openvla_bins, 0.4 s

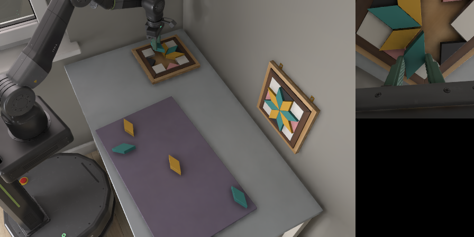R -100 -349 1642, 0 60 80, -31 76 -57, 34. Base. Camera 1169, 0 -60 -80

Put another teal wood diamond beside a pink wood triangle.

128 134 131 128 128 128 0 128 128 128
